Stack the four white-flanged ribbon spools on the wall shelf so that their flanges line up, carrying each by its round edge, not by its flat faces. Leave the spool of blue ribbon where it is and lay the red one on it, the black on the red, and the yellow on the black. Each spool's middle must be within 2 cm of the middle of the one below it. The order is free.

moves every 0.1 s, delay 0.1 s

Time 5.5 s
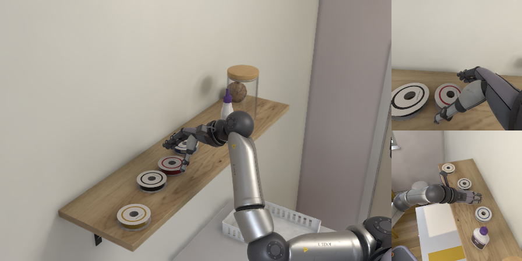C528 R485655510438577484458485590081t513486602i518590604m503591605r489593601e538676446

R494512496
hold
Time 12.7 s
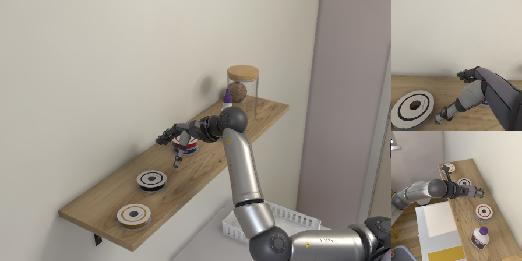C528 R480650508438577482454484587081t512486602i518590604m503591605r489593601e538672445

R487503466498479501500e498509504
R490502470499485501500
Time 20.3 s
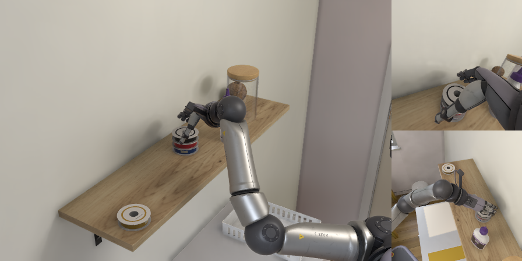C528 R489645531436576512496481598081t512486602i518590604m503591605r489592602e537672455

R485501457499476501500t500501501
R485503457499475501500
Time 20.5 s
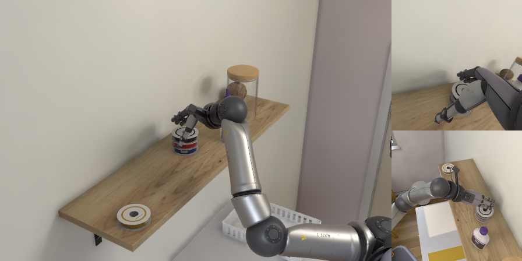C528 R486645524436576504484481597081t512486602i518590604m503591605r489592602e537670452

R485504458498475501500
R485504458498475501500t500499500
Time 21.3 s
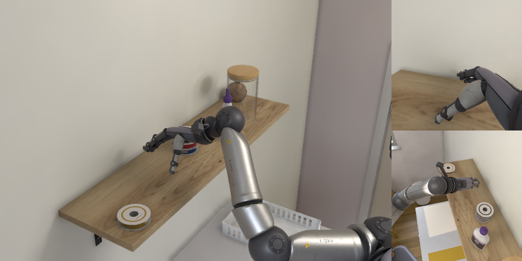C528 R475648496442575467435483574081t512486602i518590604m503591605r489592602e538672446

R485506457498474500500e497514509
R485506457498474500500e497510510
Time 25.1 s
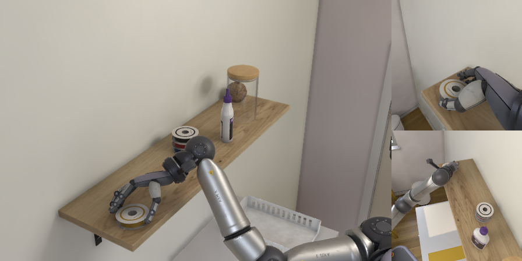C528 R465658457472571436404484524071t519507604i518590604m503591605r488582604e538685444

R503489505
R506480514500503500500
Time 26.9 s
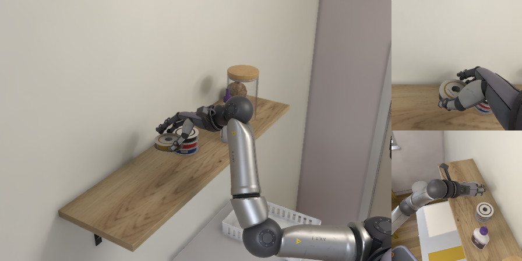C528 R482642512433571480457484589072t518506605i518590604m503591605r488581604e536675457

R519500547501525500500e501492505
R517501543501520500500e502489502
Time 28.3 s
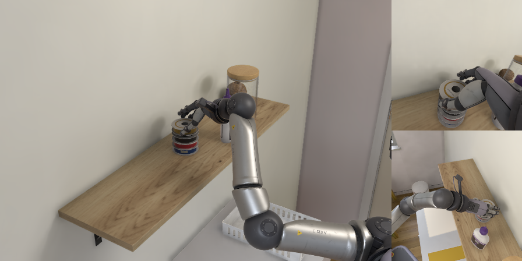C528 R491644535431572506488480597072t518506605i518590604m503591605r488581604e537672459

hold
hold
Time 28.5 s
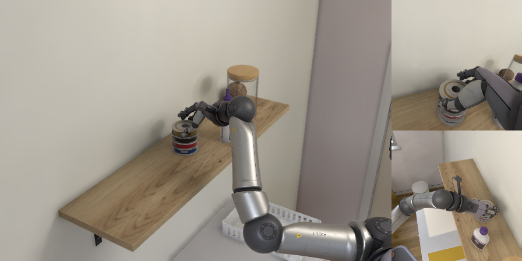C528 R491645534431572507488479597072t518506605i518590604m503591605r488581604e536673458

hold
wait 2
Rt496493500r500505499
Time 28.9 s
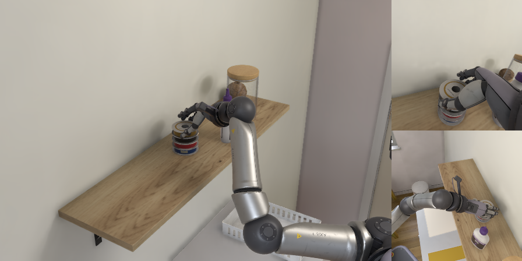C528 R491646534431572507488479597072t518506605i518590604m503591605r488581604e536673458

Rr500507499
Rt495493500r500508498
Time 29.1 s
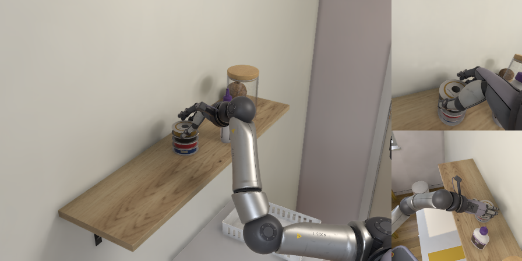C528 R491646534431572507488479597075t516503606i518590604m503591605r488583604e536673458

Rt497491499r500507498
R501499499t498490498r501505499
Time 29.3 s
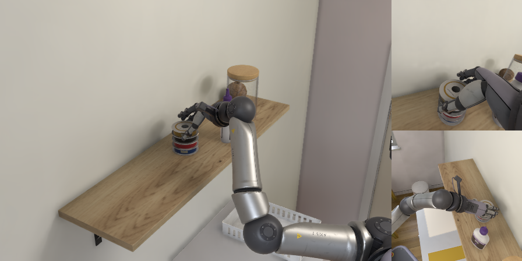C528 R491646534431572507488479597080t514498605i518590604m503591605r488588603e536673458

Rt498488497r501504499
hold
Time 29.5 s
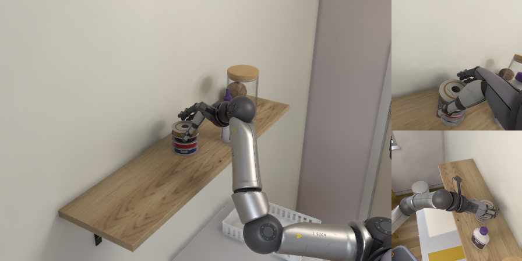C528 R491646534431572507488479597081t512492604i518590604m503591605r489592602e536673458

Rt499496498
hold
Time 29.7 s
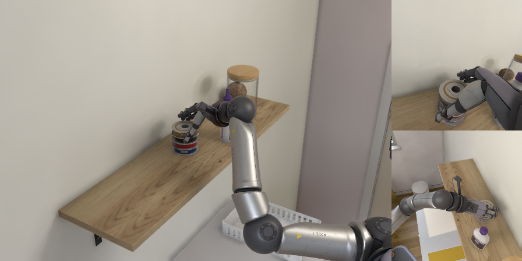C528 R491646534431572507488479597081t512487602i518590604m503591605r489593602e536673458

hold
R501491499t500501501
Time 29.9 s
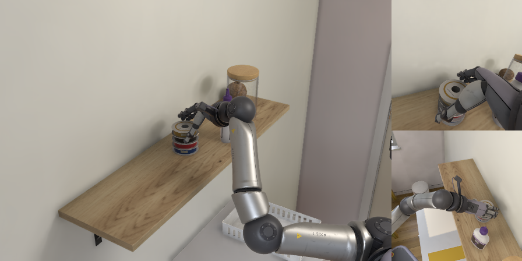C528 R491646534431572507488479597081t511487602i518590604m503591605r489593601e536673458

R503483497
R514476490t500501501
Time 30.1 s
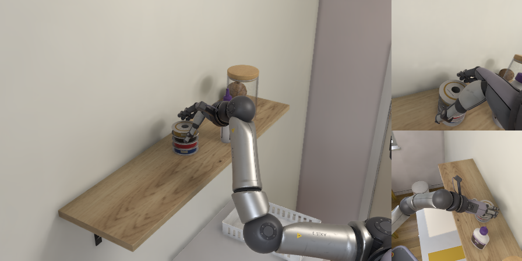C528 R491645534431572507488479597081t511487602i518590604m503591605r489593601e536673458

R527474481t500499500
R542476472
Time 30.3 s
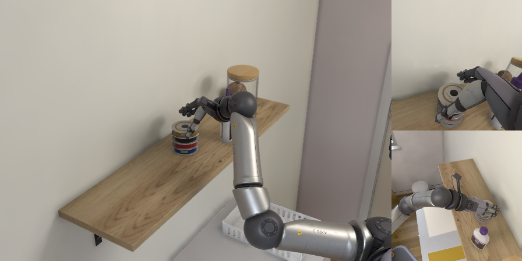C528 R492641533431572507488479597081t511487602i518590604m503591605r489593601e537671458

R551481466
R554485464
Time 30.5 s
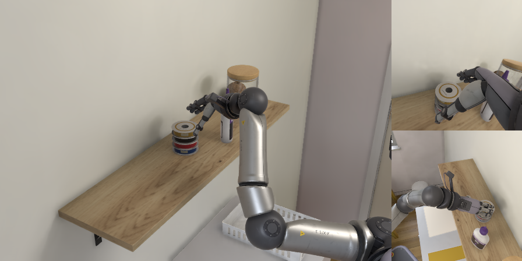C528 R499637529431572507488479597081t511487602i518590604m503591605r489593601e537669456

R552489465
R543492471
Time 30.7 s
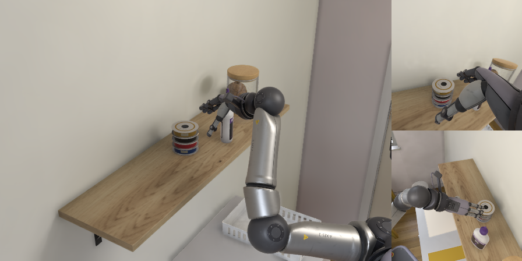C528 R508635523431572507488479597081t511486602i518590604m503591605r489593601e538668452

R532494478
R519496487
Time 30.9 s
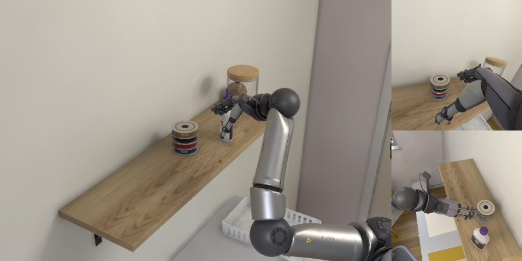C528 R515634519431572507488479597081t511486602i518590604m503591605r489593601e539667449

hold
R504498497
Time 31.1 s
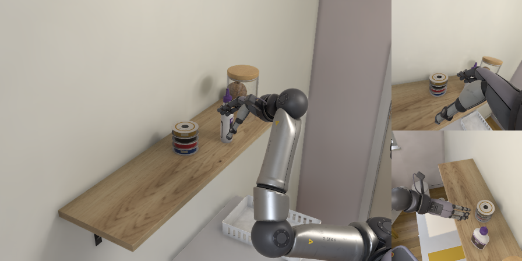C528 R518633517431572507488479597081t511486602i518590604m503591605r489593601e539666447

hold
hold
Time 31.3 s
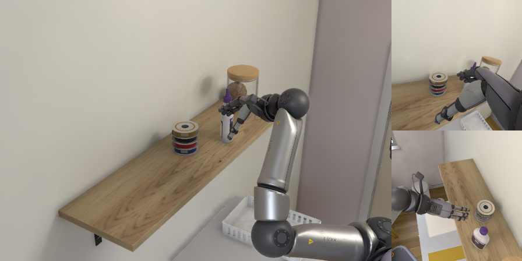C528 R518633517431572507488479597081t511486602i518590604m503591605r489593601e539666447

hold
hold
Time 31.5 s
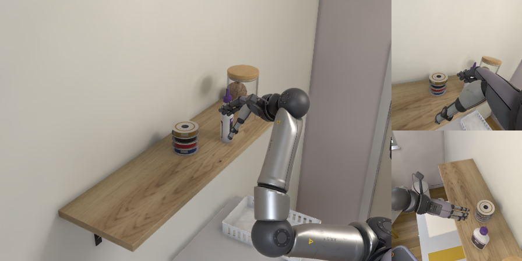C528 R518633516431572507488479597081t511486602i518590604m503591605r489593601e539666447

hold
hold
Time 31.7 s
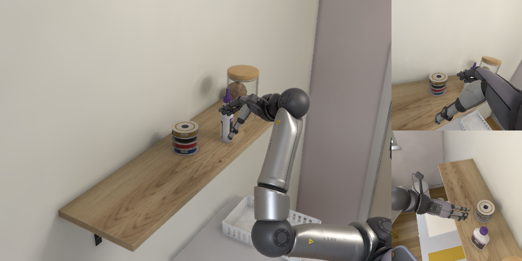C528 R518633516431572507488479597081t511486602i518590604m503591605r489593601e539666447

hold
hold
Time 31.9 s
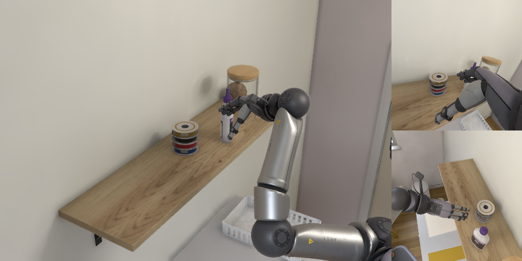C528 R518633516431572507488479597081t511486602i518590604m503591605r489593601e539666447

hold
hold
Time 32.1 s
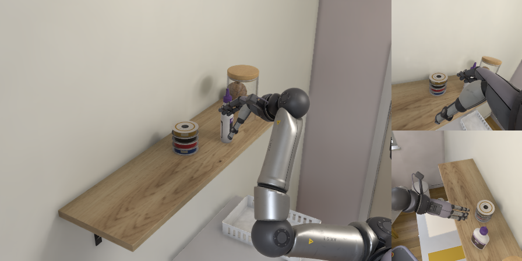C528 R518633516431572507488479597081t511486602i518590604m503591605r489593601e539666447

done
